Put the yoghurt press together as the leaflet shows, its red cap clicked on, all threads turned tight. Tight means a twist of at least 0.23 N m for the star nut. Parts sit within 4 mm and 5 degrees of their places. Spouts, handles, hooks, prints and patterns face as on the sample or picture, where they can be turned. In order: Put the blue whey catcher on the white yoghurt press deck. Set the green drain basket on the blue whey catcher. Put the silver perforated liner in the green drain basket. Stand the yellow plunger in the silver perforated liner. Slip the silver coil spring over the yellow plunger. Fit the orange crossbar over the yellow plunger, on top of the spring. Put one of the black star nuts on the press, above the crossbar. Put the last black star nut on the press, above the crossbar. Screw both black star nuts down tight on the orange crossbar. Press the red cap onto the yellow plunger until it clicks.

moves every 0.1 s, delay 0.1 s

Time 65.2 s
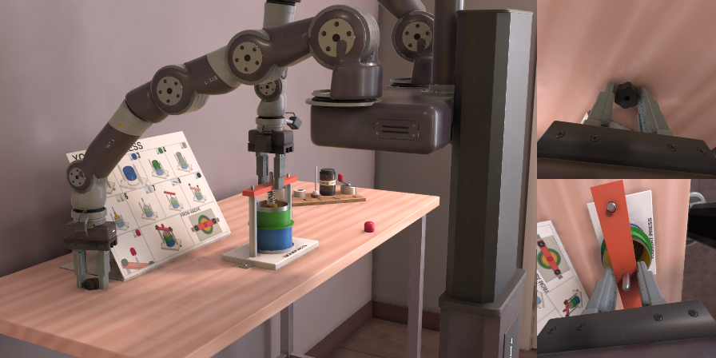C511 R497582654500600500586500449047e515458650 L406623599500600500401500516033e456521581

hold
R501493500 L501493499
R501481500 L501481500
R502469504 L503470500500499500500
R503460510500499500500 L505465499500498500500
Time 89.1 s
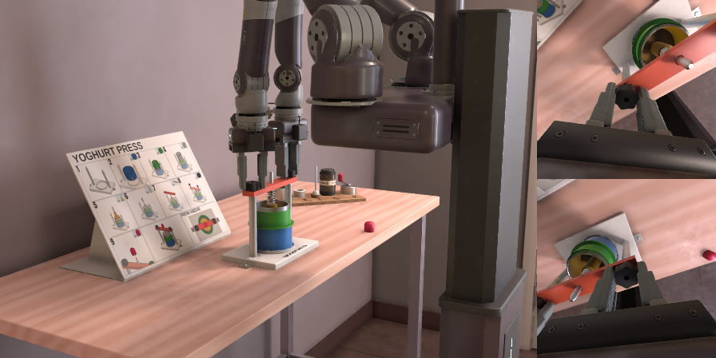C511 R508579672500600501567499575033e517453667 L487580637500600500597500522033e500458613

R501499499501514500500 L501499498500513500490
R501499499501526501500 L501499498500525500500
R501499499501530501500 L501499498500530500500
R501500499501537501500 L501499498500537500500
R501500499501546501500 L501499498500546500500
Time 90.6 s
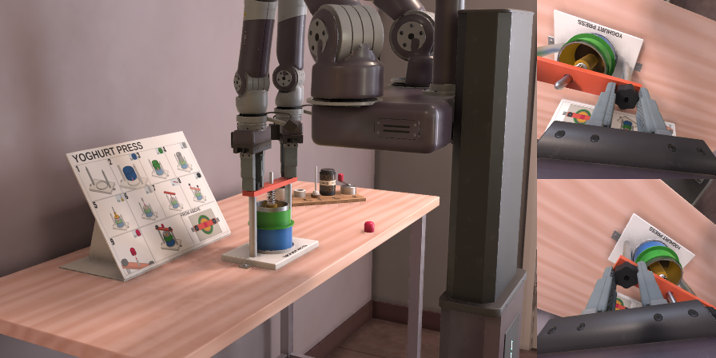C511 R508579672500600501498501400033e521454665 L488581637500600500440500420033e500459612

R500499500501554500500 L500499501501555500500
R500499500501555501500 L500499501501555500500
R500499500501554501500 L500499501501554500500
R500499501501555501500 L501499501501555500500
R500499501501554501500 L501499501501554500500
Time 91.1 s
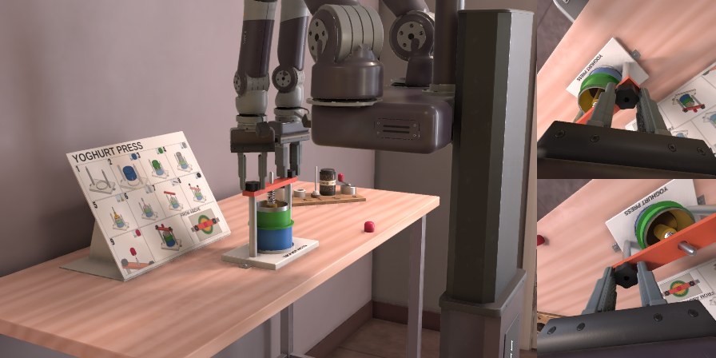C511 R508579672500600501413501451033e524455663 L487581637500600500401500512033e500459612

R501499501501554501500 L501499501501554500500
R501499501501555502500 L501499501501556500500
R501499501501554502500 L502499501500555500500
R501499501501555502500 L502499500500555500500
R501499501502555502500e508503495 L502499500500555500500e500500501
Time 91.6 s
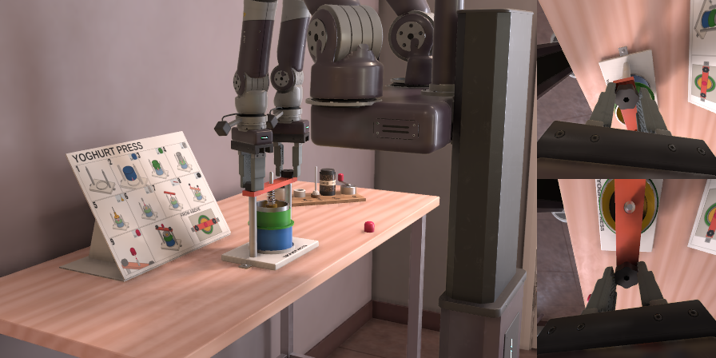C511 R508579672501600501409501541033e525456663 L487581637500600500451500587033e500459612

R502499501502555502500 L502499500500555500500
R502499501502554502500 L502499500500554500500
R502499501502548501500 L502499500500548500500
R502499500502539501500 L502499499500539500500
R502499500503531501500 L502499499500531500500
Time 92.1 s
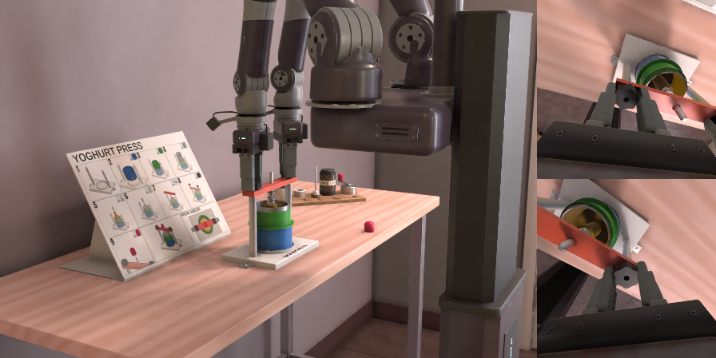C511 R507579672500600500493500600033e528456662 L487581637500600500553500585033e500459612

R502499500502528500500 L502499499500529500500
R502499500502519500500 L502499499500520500500
R502499500502508500512 L502499499500508500512
hold
R502499500
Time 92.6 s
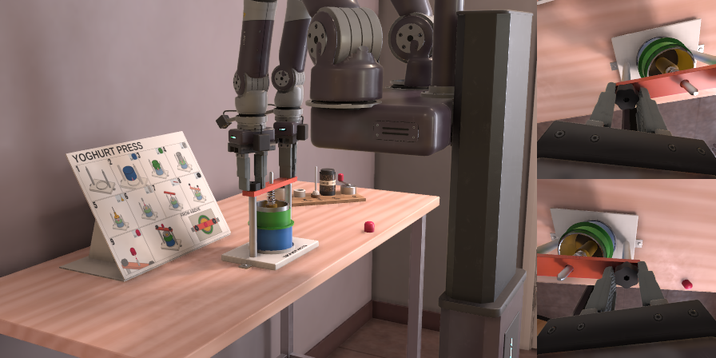C511 R508579672500600501529499596045e529457661 L487581637500600500580500560045e500459612

hold
R500500499500499500500 L500500499500499500500
R499499499500483499500 L500500499500483500500
R500499499501461499500 L500499498500461500500
R501499499501449499500 L500499498500449500500
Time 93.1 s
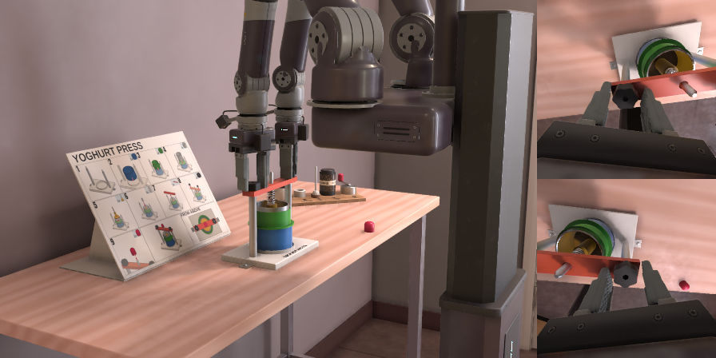C511 R508579672500600502509498600045e528457661 L487581637500600500567500575045e500459612

R501499499500446499500 L501499499500446500500
R501499499499446499500 L501499499500445500500
R501500499500446499500 L501499499500445500500
R501499499500445499500 L500500499500445500500
R500499499500445499500 L500500499500446500500
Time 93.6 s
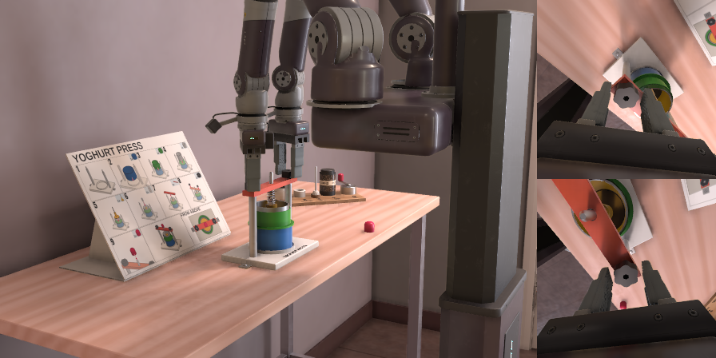C511 R508579672500600502426499567045e527456661 L487581637500600500480500598045e500459612

R500499499500446499500 L501499499500446500500
R500499499500446499500 L501499499500445500500
R501499499500446499500 L501499499500446500500
R501499499500445499500 L500499499500445500500
R501500499500445499500 L500499499500445500500
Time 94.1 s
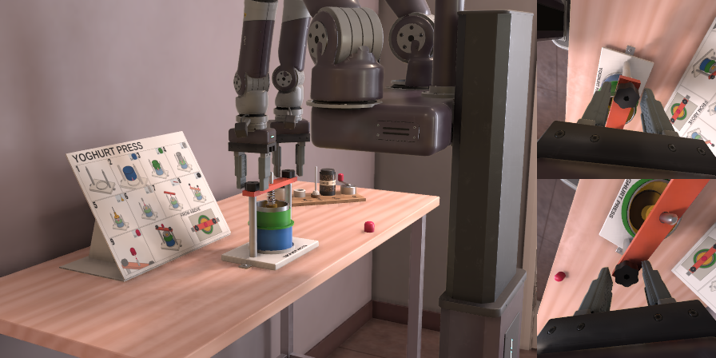C511 R508579672500600502408501460045e525455663 L487581637500600500402500522045e500459612

R500499499500446499500 L501499499501446500500
R501499499500446499500 L501499499501446500500
R501499498500446499500 L501500499500446500500
R500499499500445499500 L501500499500445499500
R500499499500445499500 L501499499500445499500
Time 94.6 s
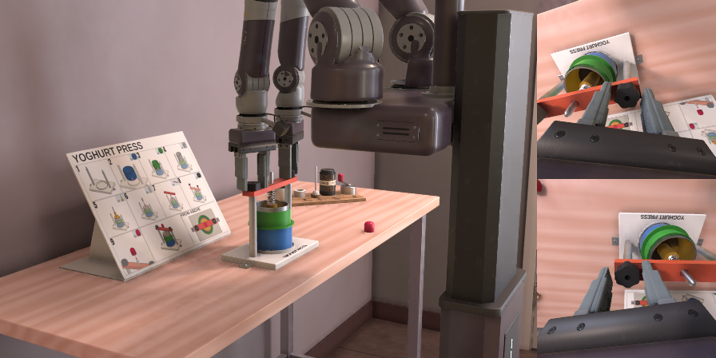C511 R508579672500600502477502403045e522454664 L487581637500600500424500435045e500459612

R501500499500446499500 L500499499500445500500
R500499499500445499500 L500499499500445500500
R500499499500445499500 L501499499500445500500
R501499499500446499500 L501499499500446500500
R501499499500446499500 L501500499501446500500
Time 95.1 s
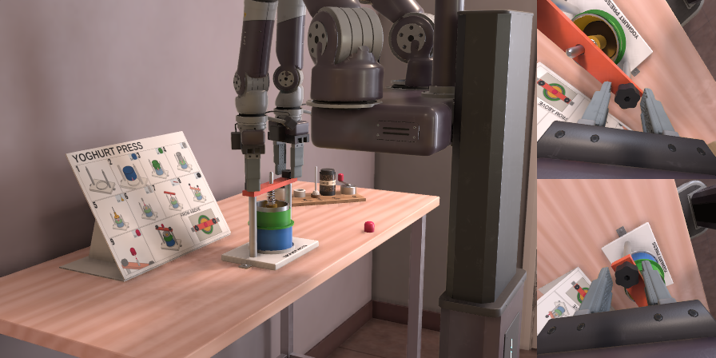C511 R508579672500600502580501440045e519454666 L487581637500600500529500404045e500459612

R500499499500446500500 L500500499501446500500
R500499499500446500500 L500499498500446500500
R501499499500446499500 L501499498500445500500
R501499499500446499500 L501499499500445500500
R501500499500447499500 L501499499500447500500
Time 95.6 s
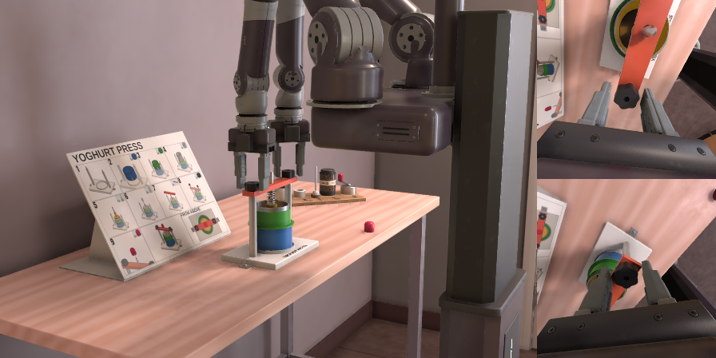C511 R508579672500600502592499540045e518453666 L487581637500600500597500477045e500459612

R501500499500463499500 L501499499500462500500
R500499499500486500500e527507486 L501499499500485500500
R501499499500497500500e527507486 L500499499500497500500
hold
hold
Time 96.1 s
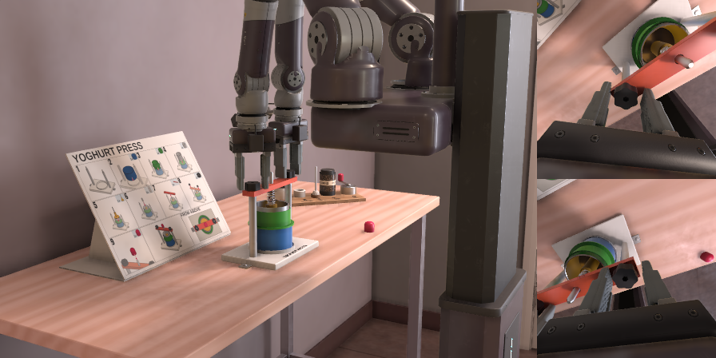C511 R507579674500600504566497575045e521454665 L487581637500600500598500522045e500459612

R504501493
hold
hold
hold
R501499499500500500460 L501500499500500500460
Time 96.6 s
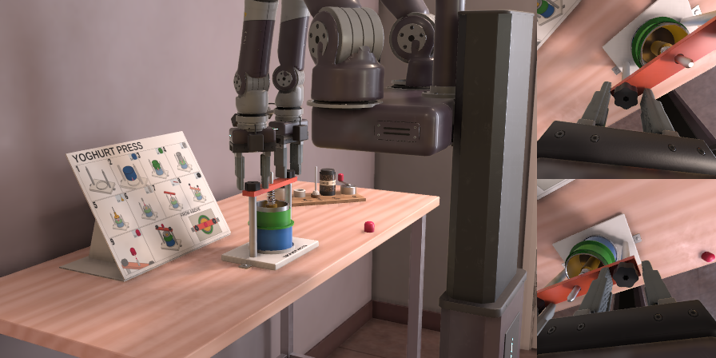C511 R508579672500600502566499575045e523455664 L487581637500600500598500521045e500459612

R502499498500500500460 L502499498500500500460
R502499499500500500490 L501499498501500500460
R502499499500500500490 L501499499500500500490
R502499499500506500490 L501499499500500500490
R502499499500521500500 L501499499501500500490
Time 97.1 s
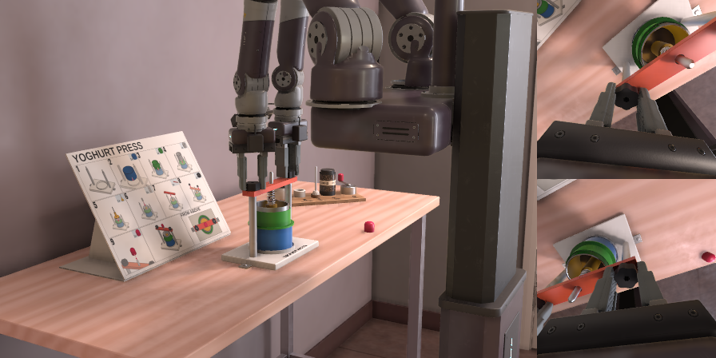C511 R507579672500600502567499575033e523455664 L487581637500600500598500521033e500459612

R502499499500535501500 L501499499500507500500
R502499499500541501500 L501499499500527500500
R502499499500542501500 L501499499500546500500
R502499499501542501500 L501499499500554500500e498499503
R501499499501542502500 L501499499500555500500
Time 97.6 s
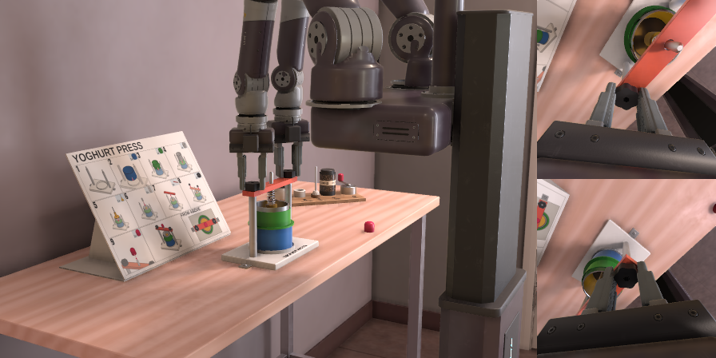C511 R508579672501600501599499516033e524455663 L487581637500600500596500472033e500459612

R501499498501542502500 L501499499500554500500
R501499498501537502500 L500499499501548500500
R501499499501521502500e507502497 L500499499501527500500e499500500
hold
hold
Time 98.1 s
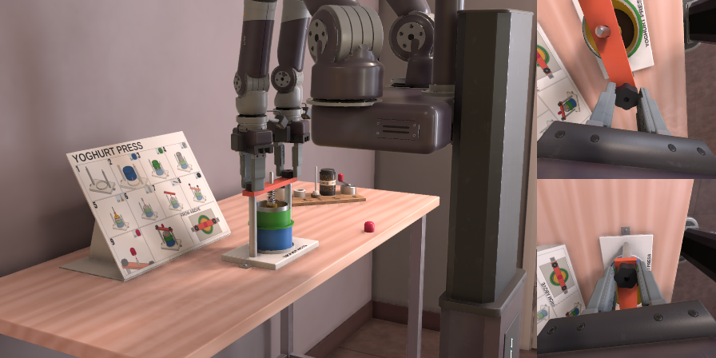C511 R508579672501600501591499459033e526456662 L488581637500600500551500414033e500459613

hold
R500499499501523502500 L500499499500523500500
R500499499501546502500 L500499499500546500500
R500499499501553503500 L500499499501554500500
R500499499502554503500 L500499500501554500500
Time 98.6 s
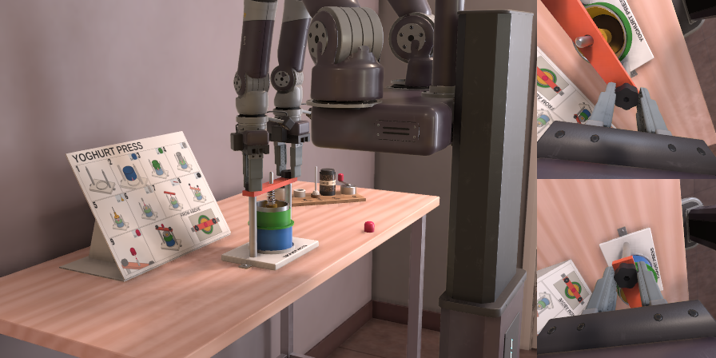C511 R508579672502600501572499431033e526456662 L488581637500600500519500402033e500459613

R500499499502555502500 L500499500500555500500
R500499500502551502500 L500499500500551500500
R500499500502531502500 L500499500501531500500
R500499500502510502500 L500499500501510500500
hold
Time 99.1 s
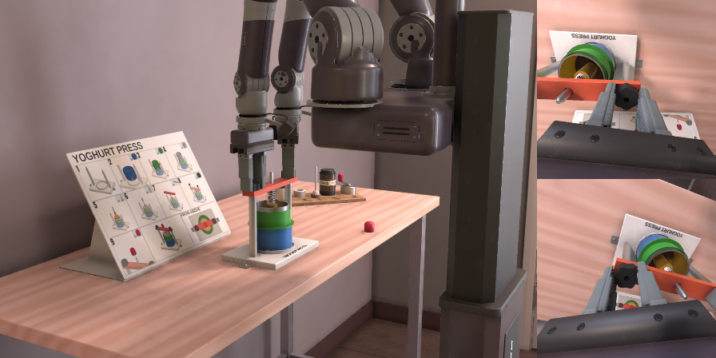C511 R508579672501600500490500400033e528457662 L487581637500600500435500424033e500459613

hold
R500499500502523501500 L500499500500523500500
R500499500502546501500 L500499500500546500500
R500499500503553501500 L500499500501553500500
R500499501503554501500 L500499500501554500500
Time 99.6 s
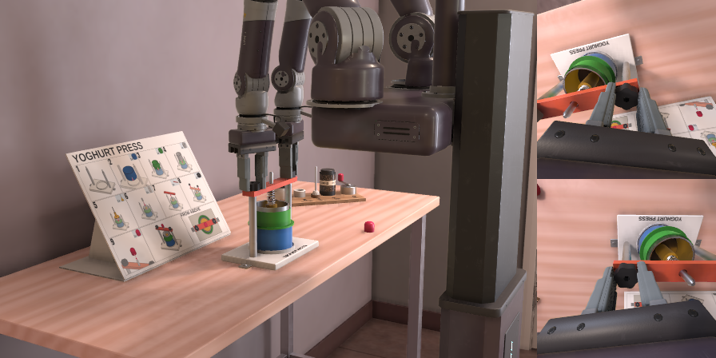C511 R508579672501600500448500414033e528457661 L487581637500600500408500460033e500459612

R500499501502555501500 L501499500500555500500
R500499501502551501500 L501499500500551500500
R500499501502531500500 L501499500501532500500
R501499501502511500500
hold
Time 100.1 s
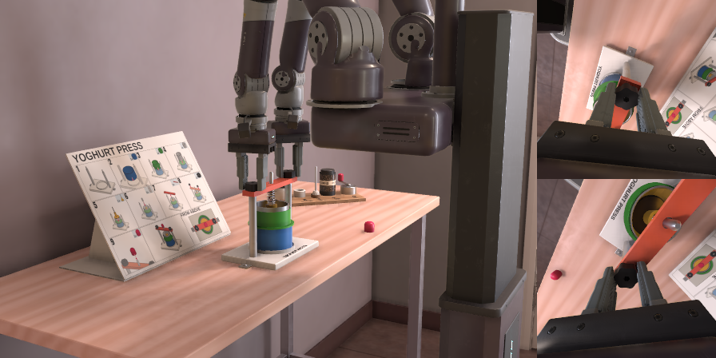C511 R508579671500600500403500477033e529457661 L487581637500600500407500538033e500459612

L501499500500500500500
hold
hold
R501499501501522500500 L501499500500523500500
R501499501501545500500 L501499500500546500500
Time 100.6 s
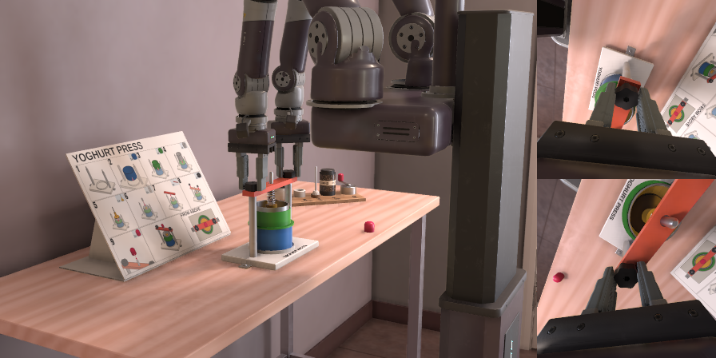C511 R508579671500600501402500482033e529457661 L487581637500600500409500542033e500459612

R501499501501554501500 L501499500500554500500
R501499501501556501500 L501499500500556501500
R502499501501558501500 L501499500500557501500
R501499499500556502490 L501499500500555500490
R500499499500535502490 L500499500501536500490
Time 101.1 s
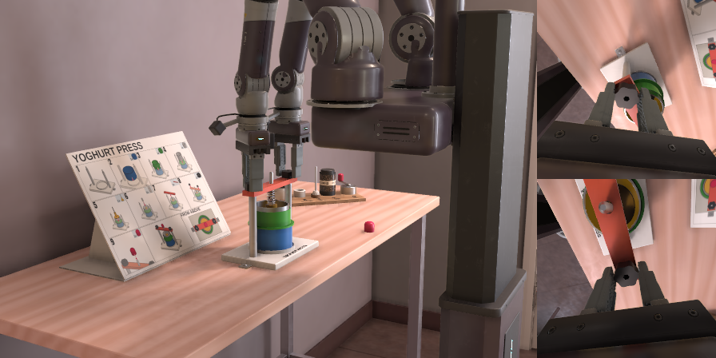C511 R508579672501600502424499565034e530458660 L488581637500600500475500597035e500459612

R500499499500514501490 L499499500501514500490
L500499500500505500490
L500499500500503500490
hold
hold
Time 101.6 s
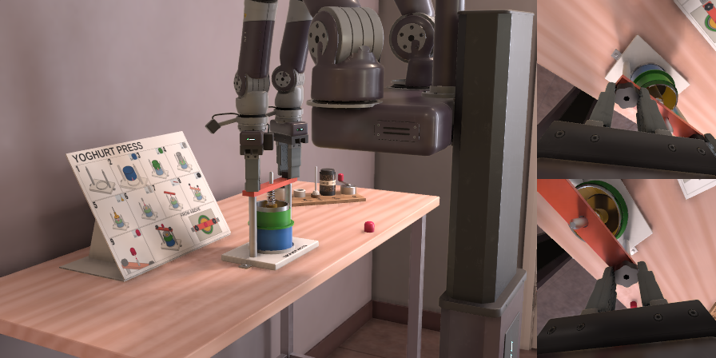C511 R508579672501600501446499584033e530458660 L488581637500600500505500600033e500459612

R500499499501503501518 L500499500500502500519
hold
hold
hold
R501493499500500500500 L501493498
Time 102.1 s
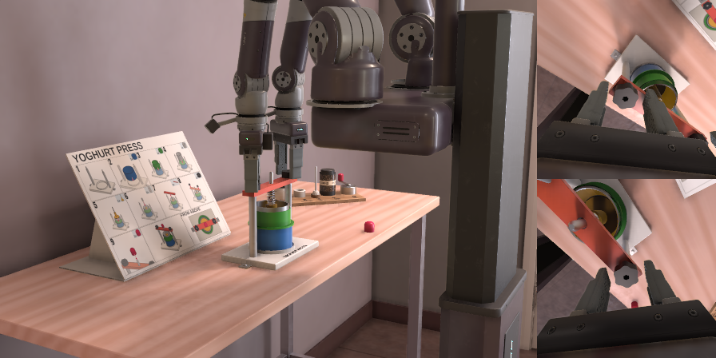C511 R508579672500600502448498585051e530457660 L487581638500600500506500600052e500459612

R501482499 L501482498
R508474503500497500500 L497475494500497501500
R522473509500492500500 L491474486500492501500
R530483514500487500500 L487480480500487500500
R533499516500484499500e519498512 L486491479500484500500e495493492
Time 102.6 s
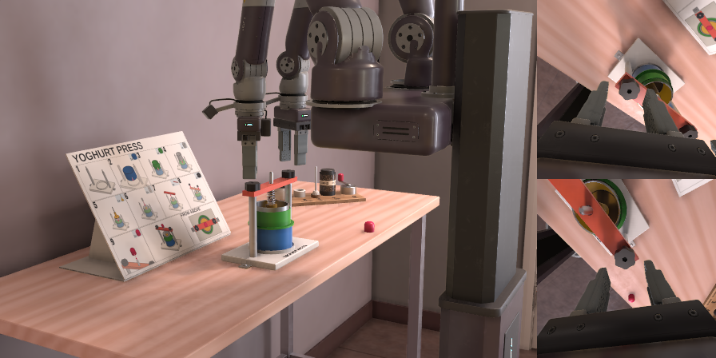C511 R514569675499600502441498581051e539448660 L485571634500600501498499600052e500450605

R532512517500482499496 L485499479500483500500
R531521517500482499500 L485502480500483500500
R530525516500482499500 L487503481499483500540
R529524515501482499500 L488503482499482500540
R530524514501481499500 L488502481500482500527
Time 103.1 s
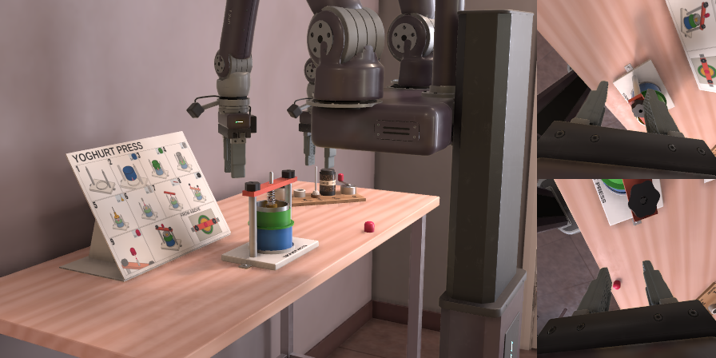C511 R530578685499600501418499557047e544455672 L476571623500600500466500594082e493449600

R530523514501481500500 L487502480500483500500
R530523514501482500500 L486503479500483500500
R529524515500482499500 L485504478500483500500
R530525517500481499500 L486503480499485501500
R531526517501482499500 L489502484499489501500
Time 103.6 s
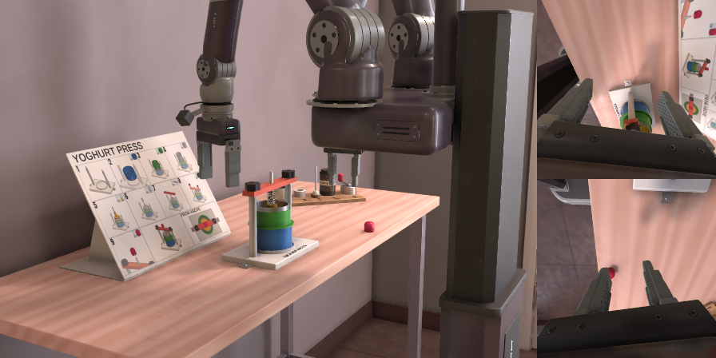C511 R546592693500600501403499525047e553468685 L469573612500600501437500578094e486450594

R531525516501484499500 L493501489500494500500
R528522515501487500500
R523519512501490500500
R517513509501493499500
R510507505501496499500
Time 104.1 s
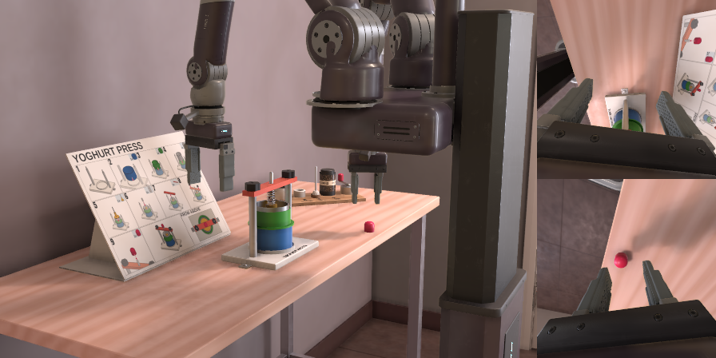C511 R561604701499600501400499500047e564479691 L466573609500600500431500572094e485450592

R504503501
hold
hold
R501499499500500500500
R501499499
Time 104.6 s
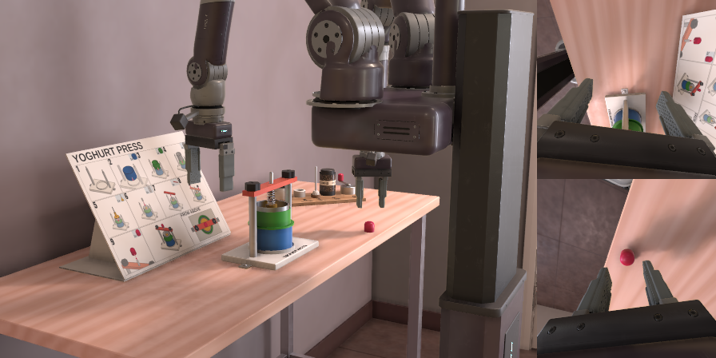C511 R562606703500600502400500498047e565480691 L466573609500600500431500572094e485450592

hold
hold
R499510499
R498521500499499500500
R499527499
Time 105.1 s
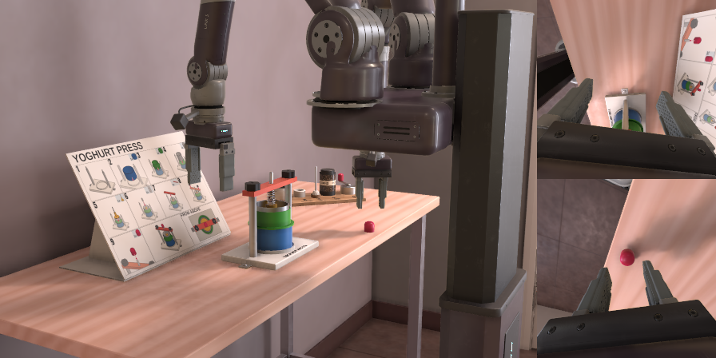C511 R562609703500600501400500497047e564485693 L466573609500600500431500572094e485450592

R500528500
R501522499500500500500
R501515499
R500507499
hold
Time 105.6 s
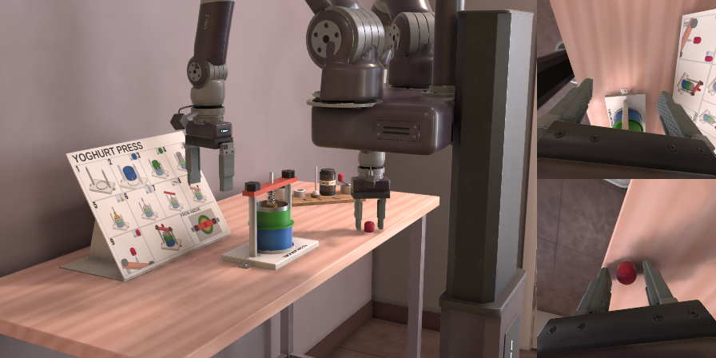C511 R562621703500600500400500497047e564495694 L466573609500600500431500572094e485450592

hold
hold
R500499499500500500460
R501499499500500500460
R501499499500500500468
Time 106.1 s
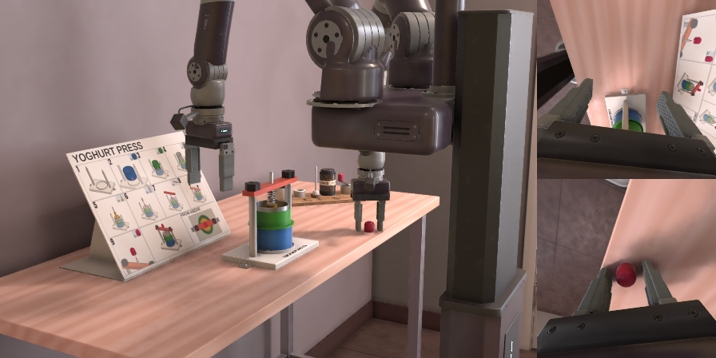C511 R562622703500600500400500497026e564496694 L466573609500600500431500572094e485450592

hold
R500497498
R499488498500499500500
R497477496500498500500
R488468489500495500500
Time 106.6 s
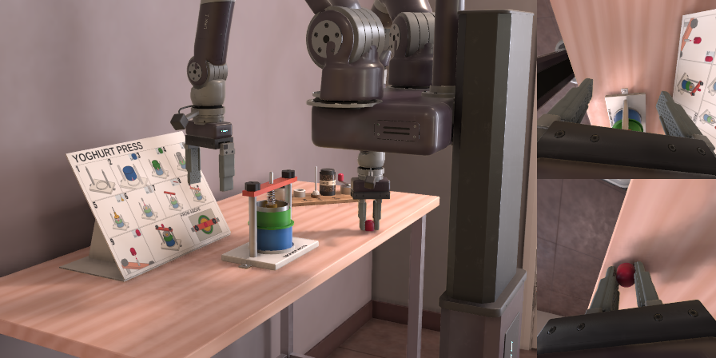C511 R561618703500600500400500496026e564491693 L466573609500600500431500572094e485450592

R478463481500491500500
R473461477500487500500
R471461476499485500500
R472462476499484500500
R472461477499483500500 L501499499
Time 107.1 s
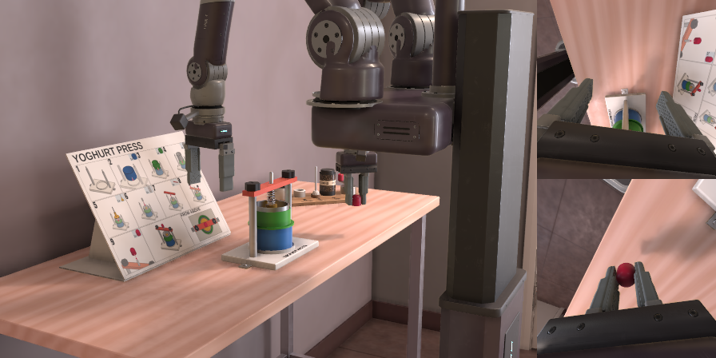C511 R550600694501600501402501478026e554475684 L466573609500600500431500572094e485450592

R473463477499482500500
R473463477499482500500
R474464478499482500500
R474467478499482500500
R475475478499482500500
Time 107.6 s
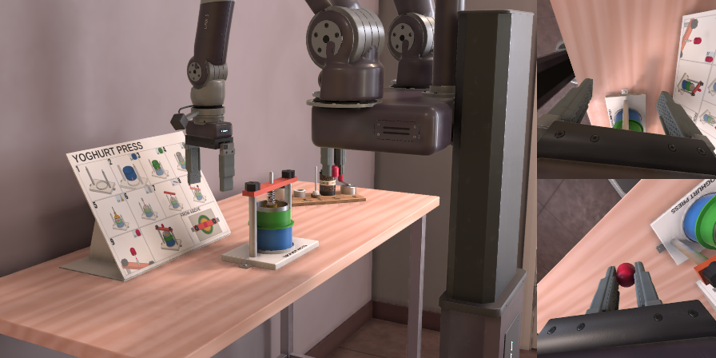C511 R533577681501600502417502444026e539450672 L466573609500600500431500572094e485450592

R476483479499482501500
R476490480499482501500
R475494479499482500500
R473496479500482500500
R472496478500481500500
